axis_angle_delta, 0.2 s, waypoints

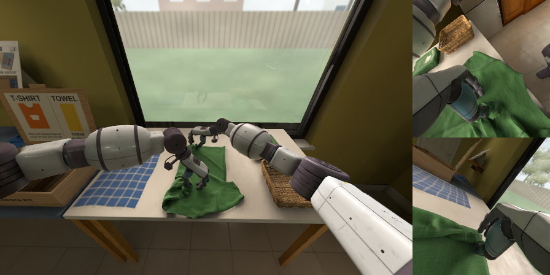R 945 73 33, 16 31 -94, 45 83 35, 29, tips 21 34 153, 30 83 155, 6 82 155. L 630 61 34, -1 24 -97, -3 97 24, 29, tips 21 -34 153, 29 -83 155, 6 -83 155. Base. Head 0 35. Camera 233 0 580, 82 0 -57, 0 -100 0

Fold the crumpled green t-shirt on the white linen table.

right position: 0.0 -0.2 0.3; gripper: 2.8; thumb: 0.0 0.0 0.0; index: 0.0 0.0 0.0; middle: 0.0 0.1 0.0
left position: 0.0 -0.2 0.3; gripper: 2.9; thumb: 0.0 0.0 0.0; index: 0.0 0.0 0.0; middle: 0.0 -0.1 0.0
base: 0.0 0.0 0.0
